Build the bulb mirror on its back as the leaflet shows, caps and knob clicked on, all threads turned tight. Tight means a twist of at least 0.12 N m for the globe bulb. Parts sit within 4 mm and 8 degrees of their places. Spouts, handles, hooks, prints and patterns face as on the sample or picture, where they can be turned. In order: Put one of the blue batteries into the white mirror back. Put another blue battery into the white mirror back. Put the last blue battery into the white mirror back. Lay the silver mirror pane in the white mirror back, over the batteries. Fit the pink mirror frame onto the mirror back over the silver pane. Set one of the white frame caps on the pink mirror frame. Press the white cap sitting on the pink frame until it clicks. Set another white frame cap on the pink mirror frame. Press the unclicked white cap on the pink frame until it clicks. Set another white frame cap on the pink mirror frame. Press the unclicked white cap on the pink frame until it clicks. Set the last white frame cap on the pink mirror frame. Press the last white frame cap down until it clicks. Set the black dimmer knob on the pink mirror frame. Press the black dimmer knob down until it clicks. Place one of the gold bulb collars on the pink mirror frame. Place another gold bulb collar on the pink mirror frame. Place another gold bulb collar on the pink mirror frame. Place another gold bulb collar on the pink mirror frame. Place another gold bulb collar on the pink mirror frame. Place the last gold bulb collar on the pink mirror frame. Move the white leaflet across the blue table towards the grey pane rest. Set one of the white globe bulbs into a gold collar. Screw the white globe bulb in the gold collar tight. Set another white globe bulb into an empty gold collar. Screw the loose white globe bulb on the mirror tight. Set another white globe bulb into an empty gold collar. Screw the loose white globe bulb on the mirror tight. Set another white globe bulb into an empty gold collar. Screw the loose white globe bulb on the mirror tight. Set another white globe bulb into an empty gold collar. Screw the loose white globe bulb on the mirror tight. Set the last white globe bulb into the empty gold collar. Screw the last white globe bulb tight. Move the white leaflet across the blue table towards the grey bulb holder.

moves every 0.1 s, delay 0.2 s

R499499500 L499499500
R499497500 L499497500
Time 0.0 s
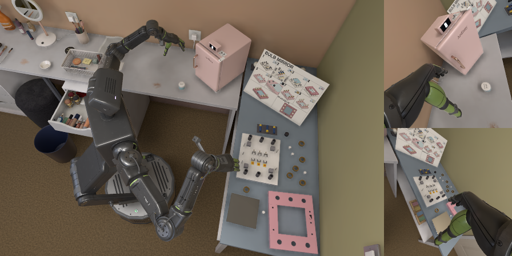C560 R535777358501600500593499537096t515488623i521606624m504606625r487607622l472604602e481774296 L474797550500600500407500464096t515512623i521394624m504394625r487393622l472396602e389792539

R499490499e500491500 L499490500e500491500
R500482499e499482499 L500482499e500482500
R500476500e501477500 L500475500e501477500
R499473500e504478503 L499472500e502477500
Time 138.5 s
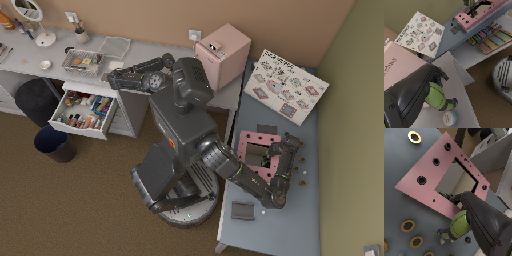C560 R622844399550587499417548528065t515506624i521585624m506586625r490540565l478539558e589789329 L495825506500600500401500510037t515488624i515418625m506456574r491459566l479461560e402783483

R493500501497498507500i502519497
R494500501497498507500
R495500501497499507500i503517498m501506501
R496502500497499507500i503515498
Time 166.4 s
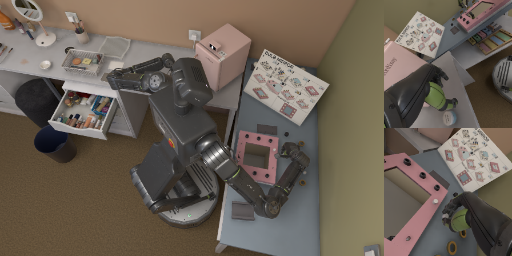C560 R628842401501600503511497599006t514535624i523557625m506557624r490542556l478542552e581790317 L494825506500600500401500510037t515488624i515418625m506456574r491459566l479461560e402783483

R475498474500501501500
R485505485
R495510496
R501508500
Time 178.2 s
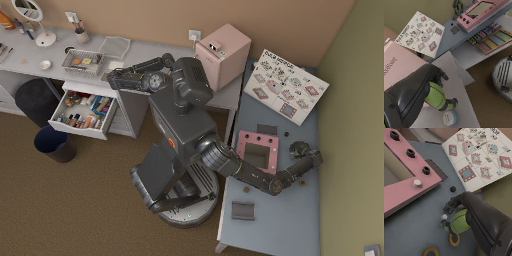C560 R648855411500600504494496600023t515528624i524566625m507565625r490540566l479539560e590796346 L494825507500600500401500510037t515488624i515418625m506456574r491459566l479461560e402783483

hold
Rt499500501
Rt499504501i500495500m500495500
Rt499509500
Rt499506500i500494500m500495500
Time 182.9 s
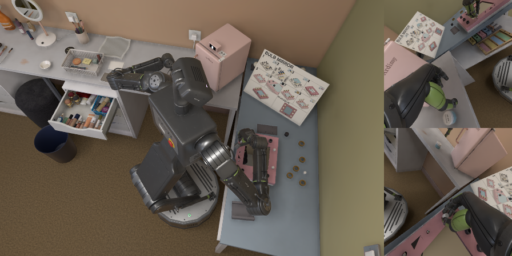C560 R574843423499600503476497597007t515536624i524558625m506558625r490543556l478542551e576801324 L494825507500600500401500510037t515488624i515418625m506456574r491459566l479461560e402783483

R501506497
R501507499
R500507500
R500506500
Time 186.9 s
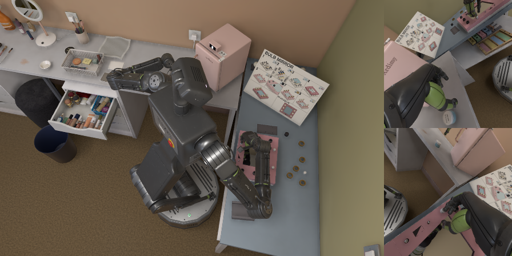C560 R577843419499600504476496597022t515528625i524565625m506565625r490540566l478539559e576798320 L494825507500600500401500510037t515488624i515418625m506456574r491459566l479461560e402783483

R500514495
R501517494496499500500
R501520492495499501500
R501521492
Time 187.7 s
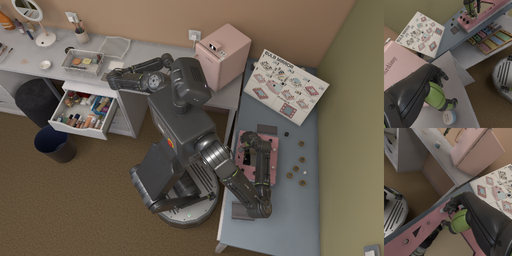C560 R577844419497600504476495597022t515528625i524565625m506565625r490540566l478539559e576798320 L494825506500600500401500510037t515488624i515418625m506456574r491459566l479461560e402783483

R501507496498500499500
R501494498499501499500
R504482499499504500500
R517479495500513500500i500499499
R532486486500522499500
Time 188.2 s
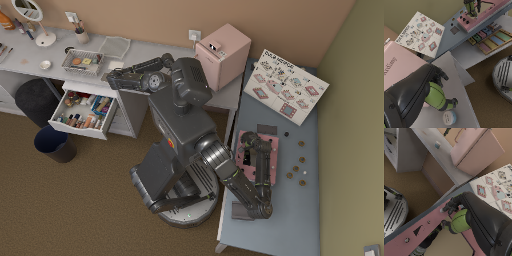C560 R577843418498600504477495597023t515528625i524567627m506565625r490540566l478539559e576798320 L494825506500600500401500511037t515488624i515418625m506456574r491459566l479461560e402783483

R541496480500526499500
R546502478500527500500
R549506478499527500500
R550507477499526499500
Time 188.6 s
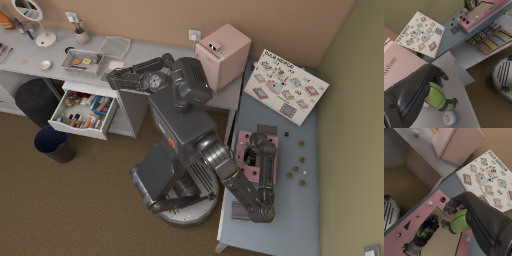C560 R589837414499600505505495600022t515528625i524565626m506565625r490540566l478539559e576792314 L494825507500600500401500511037t515488624i515418625m506456574r491459566l479461560e402783483

R549507478499526499500
R548507478499526500500
R548507478500526500500
R548507478499526499500
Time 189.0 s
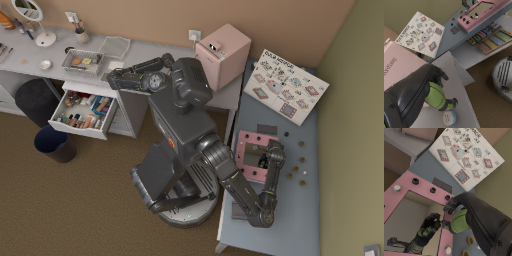C560 R611840405501600504543496590022t515528625i524566626m506565625r490540566l478539559e574790310 L494825506500600500401500510037t515488624i515418625m506456574r491459566l479461560e402783483

R548507478499526499500
R548506479499526499500
R547506479499526500500
R546506480499525500500
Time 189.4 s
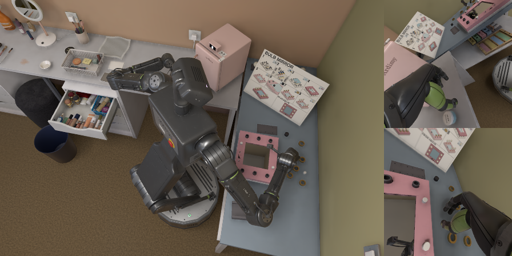C560 R632843395502600503574496567022t515528625i524566626m506565625r490540566l478539559e573793312 L494825506500600500401500510037t515488624i515418625m506456574r491459566l479461560e402783483

R540506483499522499500
R533507487499518499500
R519508493499512499500
R507508497500506499500
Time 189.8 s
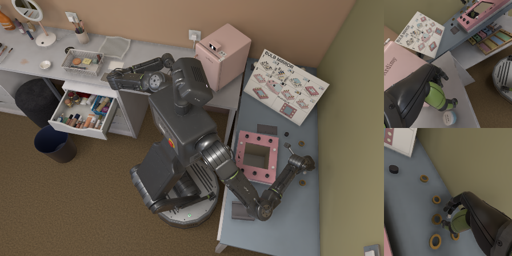C560 R652846387503600502594497535022t515528625i524566626m506565625r490540566l478539559e576799321 L494825506500600500401500510037t515488624i515418625m506456574r491459566l479461560e402783483

R501506499
R500502500500501500500
hold
hold
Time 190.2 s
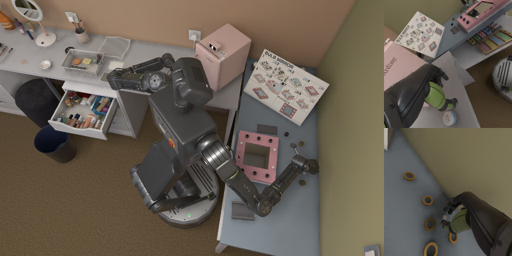C560 R657849385504600501597496524022t515528625i524566626m506565625r490540566l478539559e577801325 L494825507500600500401500510037t515488624i515418625m506456574r491459566l479461560e402783483

hold
hold
hold
R499499501
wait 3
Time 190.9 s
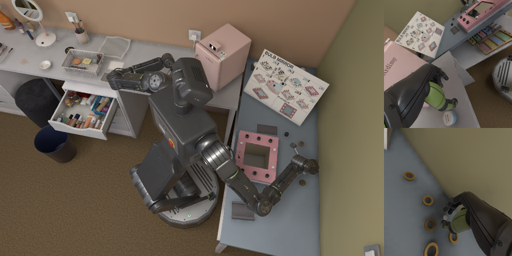C560 R657849385503600501597496523022t515528625i524566626m506565625r490540566l478539559e577801325 L494825506500600500401500510037t515488624i515418625m506456574r491459566l479461560e402783483

R503502497
R506506495
R506510495
R504513497
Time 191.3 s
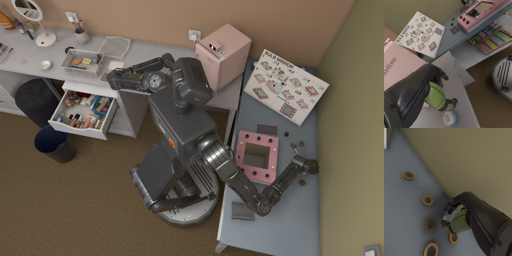C560 R658850384503600501597496523022t515528625i524566626m506565625r490540566l478539559e577801325 L494825506500600500401500510037t515488624i515418625m506456574r491459566l479461560e402783483

R503512498
R501509499
R500504500
hold
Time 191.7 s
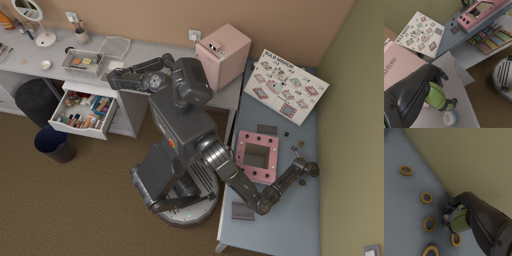C560 R660855383503600501597497523022t515528625i524566626m506565625r490540566l478539559e577802327 L494825506500600500401500510037t515488624i515418625m506456574r491459566l479461560e402783483

R499501500
hold
Rt500506500i500494500m500496501
hold
Rt501506500i500493500m500495500
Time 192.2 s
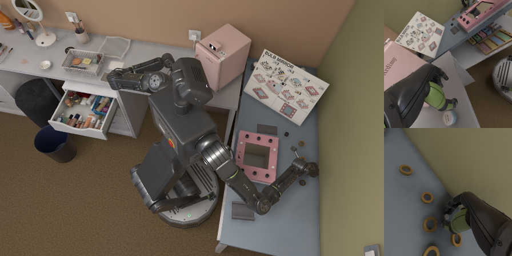C560 R660856383504600501597496523021t515529625i524565626m506565625r490540566l478539559e576803327 L494825506500600500401500510037t515488624i515418625m506456574r491459566l479461560e402783483

Rt501506499i500495499m500494499
Rt501506498m500497499r500500499
Rt501511496i499496498m500496498r500501498l501500498
Rt501515495i499494498m500494497r500500497
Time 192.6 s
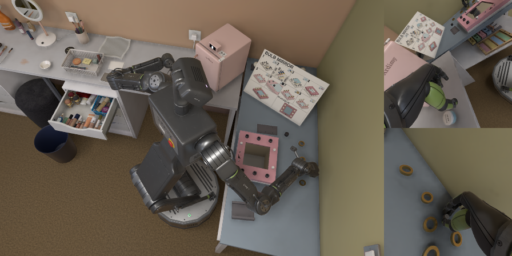C560 R660856383503600501597496523010t515534625i524557625m506559626r490540566l478539559e576803327 L494825506500600500401500510037t515488624i515418625m506456574r491459566l479461560e402783483

Rm500493497r500500497l501500497
Rm500492497r500500497
R500499500t500512496r500500497l501500497
R500496500r500500497
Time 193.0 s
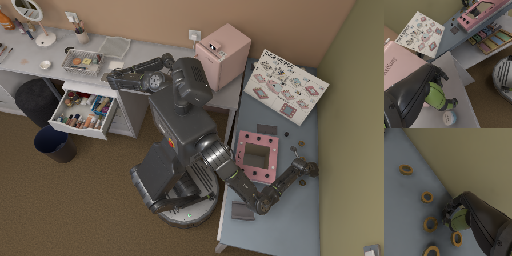C560 R660856383503600501597496523006t516537624i524556625m506560625r490540563l479539557e576803327 L494825506500600500401500510037t515488624i515418625m506456574r491459566l479461560e402783483

R500491500500499500500r500500497l500500498
R499486500500498500500r500500497l500500498
R491481503500491500500
R481478507500483499500
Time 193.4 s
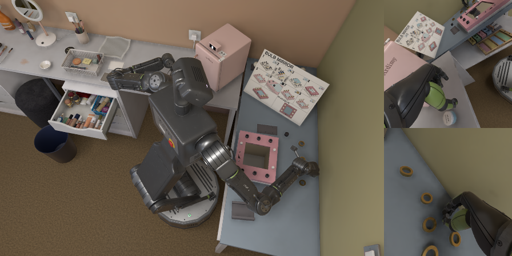C560 R660854383503600501597497524006t515537624i524556625m506560625r491540559l479539554e577802326 L494825506500600500401500510037t515488624i515418625m506456574r491459566l479461560e402783483

R467482512500476500500r499501499l500501499
R456488516500471500500
R450493519500470500500
R448494519501470501500m500492496r500501499l500501499
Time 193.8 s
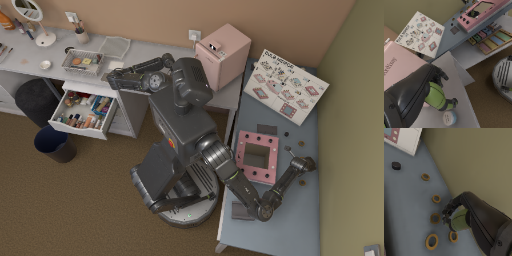C560 R649846387504600501586496550006t515537624i524555625m506560625r490540558l479540552e576797319 L494825506500600500401500510037t515488624i515418625m506456574r491459566l479461560e402783483

R448494518501470501500
R448494516500470501500
R447494513500469501500r500502499l500501499
R447494510501469501500
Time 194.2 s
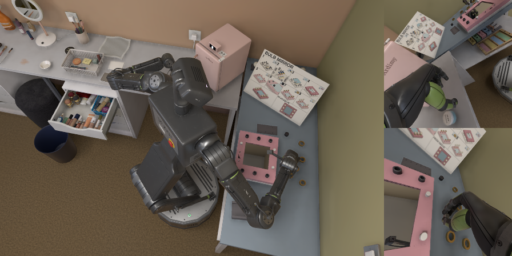C560 R626844395503600503556496583006t515537624i524555625m507560625r490541557l478541551e574789309 L494825506500600500401500510037t515488624i515418625m506456574r491459566l479461560e402783483

R447495506501470501500
R446494504500470501500
R446494501500470501500
R446494499500470500500
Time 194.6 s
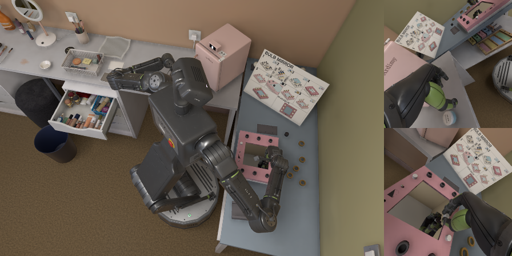C560 R603841398501600504513496599006t515537624i524555625m507560625r490543556l478542551e574782304 L494825506500600500401500510037t515488624i515418625m506456574r491459566l479461560e402783483

R447495498500470500500
R449496498500471501500
R457499498500474501500
R467503498500478501500
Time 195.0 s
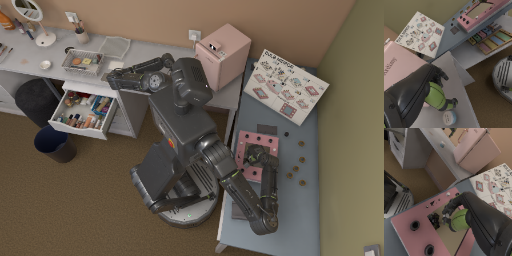C560 R580839397500600503469497595006t515537624i524555625m507560625r490543556l478542551e574778302 L494825506500600500401500510037t515488624i515418625m506456574r491459566l479461560e402783483

R482507499500486501500
R494510500
R500508500500499500500
R501504500
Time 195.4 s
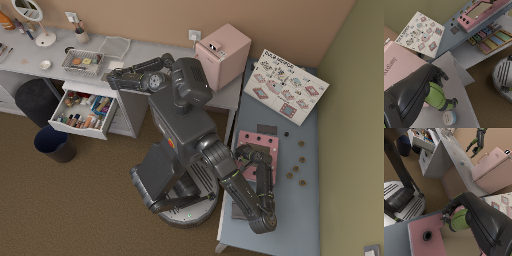C560 R568841396499600503445497583006t515537624i524555625m507560625r490543556l478542551e573781304 L494825506500600500401500510037t515488624i515418625m506456574r491459566l479461560e402783483

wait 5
R501500500
Rt500511496m499491496
hold
R501499500
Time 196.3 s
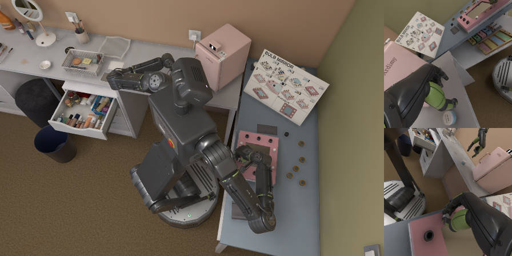C560 R568843396499600503445497583006t515537624i524555625m507560625r490543556l478542551e573782304 L494825506500600500401500510037t515488624i515418625m506456574r491459566l479461560e402783483

hold
R501500500
R500503499
R499506498
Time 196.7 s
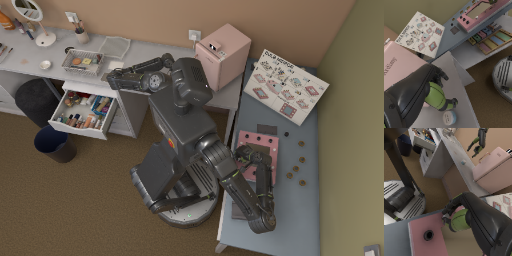C560 R568843396499600503445497583006t515536624i524555625m506559625r490543556l478542551e573782304 L494825506500600500401500510037t515488624i515418625m506456574r491459566l479461560e402783483

R499508499
R500507500
R501504500
hold
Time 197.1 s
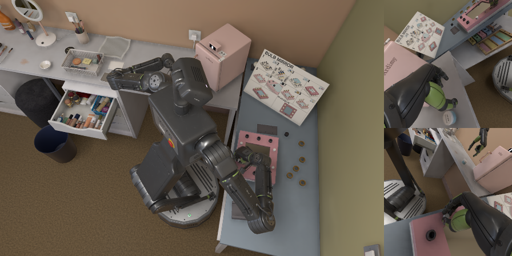C560 R568846396499600503445497583006t515536624i524555625m506559625r490543556l478542551e573783304 L494825506500600500401500510037t515488624i515418625m506456574r491459566l479461560e402783483

hold
R500500500
Rt500508498i499497499m500494497
Rt500503499i500499499m500498499
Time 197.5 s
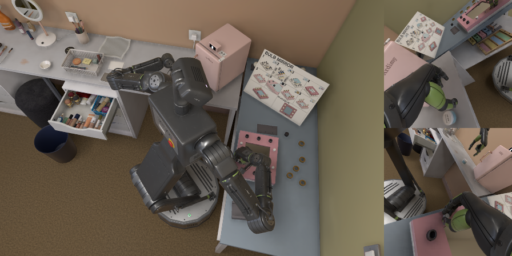C560 R568846396499600503445497583006t515537624i524555625m506559625r490543556l478542551e572784304 L494825506500600500401500510037t515488624i515418625m506456574r491459566l479461560e402783483

Rt500499500i500501500m500501500
Rt500497500i500504500m500503500
Rt500496500i500505500m500505500
Rt500494500i500509500m500506500r500498504l500499504
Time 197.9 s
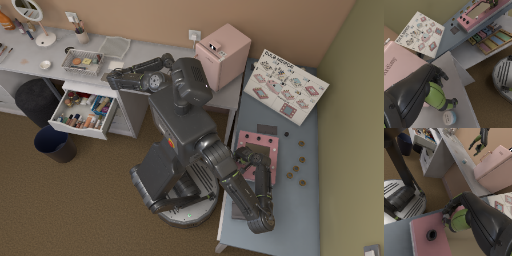C560 R568846396499600503445497583009t515535624i524556625m506560625r490543556l478542551e572784304 L494825506500600500401500510037t515488624i515418625m506456574r491459566l479461560e402783483

Rt500494500i500507501m500503500r500499504l500499503
Rt500495500r500498507l501498505
R501499500t500496500l500499502
R501495500r500500503l500500502
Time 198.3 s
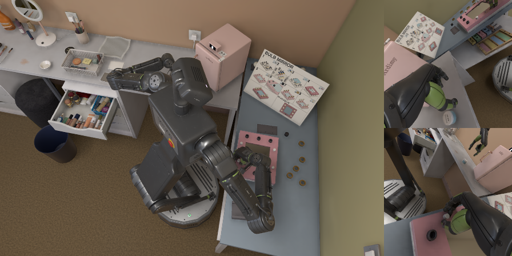C560 R568846396499600503445497583020t515530624i524564625m506566625r490541559l478541553e572784304 L494825506500600500401500510037t515488624i515418625m506456574r491459566l479461560e402783483

R502490499t500500501r500500502l500500502
R506490498r500500502
R510492496t500502500
R511497496500500501500r500500501l500500502
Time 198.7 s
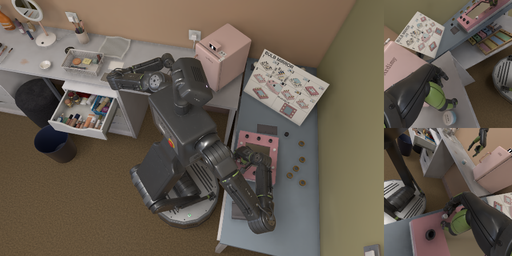C560 R568844395499600503445497583024t515526624i524566625m506565625r490541564l478540557e573782304 L494825506500600500401500510037t515488624i515418625m506456574r491459566l479461560e402783483

R509502496r500500501
R506505497l501500501
R502505498l501499501
hold
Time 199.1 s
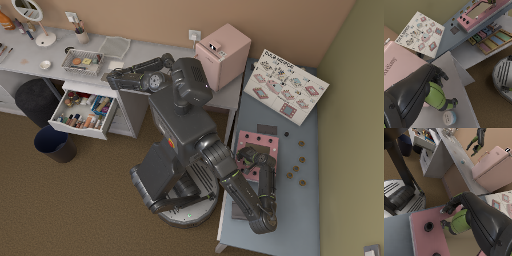C560 R572843394498600503445497583022t515528624i524566625m506565625r490540566l478540559e574780303 L494825506500600500401500510037t515488624i515418625m506456574r491459566l479461560e402783483

hold
hold
R502507497
R502511496498500500500
R503514495
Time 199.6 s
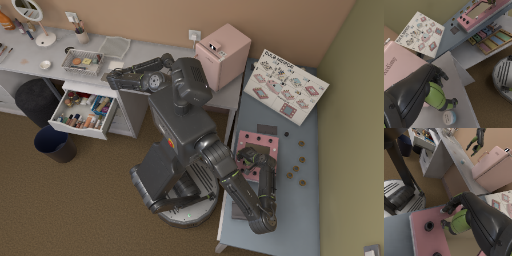C560 R572844394498600503445496583022t515528624i524565625m506565625r490540566l479539560e573780303 L494825506500600500401500510037t515488624i515418625m506456574r491459566l479461560e402783483

R503516494497500499500
R503517493
Ri499499501
hold
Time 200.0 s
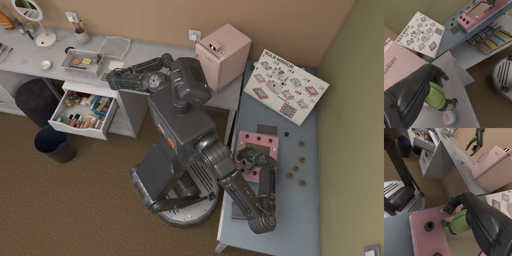C560 R572844394497600504445495583022t515528624i524566625m506565625r490540566l479539560e573781303 L494825507500600500401500510037t515488624i515418625m506456574r491459566l479461560e402783483

Ri500499502
R503515494t500495500i500505502m500505500
R502510496497500499500i500506502
R501503498499500499500i500507501
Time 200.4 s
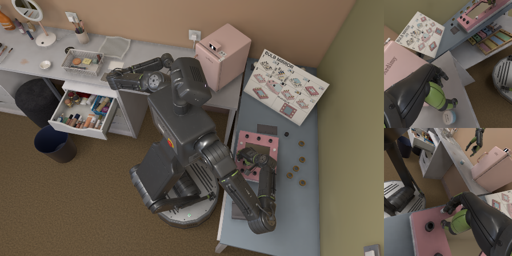C560 R572844394496600504445494583022t515528624i523566625m506565625r490540566l479539560e573781303 L494825507500600500401500510037t515488624i515418625m506456574r491459566l479461560e402783483

R501490501500501499500i500507501
R504478505500503499500i500507501
R518477514500507499500i500501500
R533487522499510500500i500498499
